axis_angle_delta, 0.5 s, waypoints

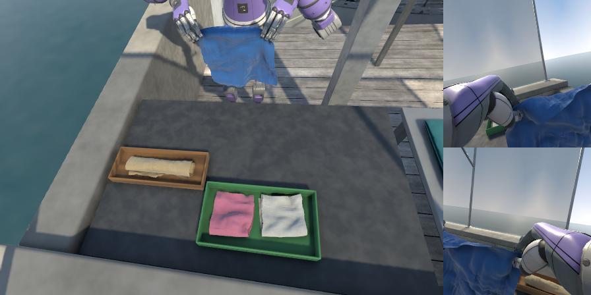R 558 -99 1161, 40 53 -75, 88 0 47, 0, tips 15 46 121, 22 56 125, 4 56 124, -13 53 122. L 559 132 1161, 41 -47 -78, -88 0 -47, 0, tips 15 -45 122, 21 -58 125, 4 -59 125, -12 -54 122. Base. Camera 1306 142 1647, -51 -16 -85, -14 98 -11

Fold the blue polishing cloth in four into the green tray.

right thumb: 0.3 1.5 -0.8; index: -0.2 -1.2 -0.5; middle: 0.0 -0.5 -0.2; ring: 0.0 0.0 0.0
left position: 0.0 0.0 0.0; thumb: 0.2 -1.7 -0.8; index: -0.1 1.2 -0.5; middle: 0.0 0.6 -0.3; ring: 0.0 0.0 0.0
base: 0.1 0.1 0.0
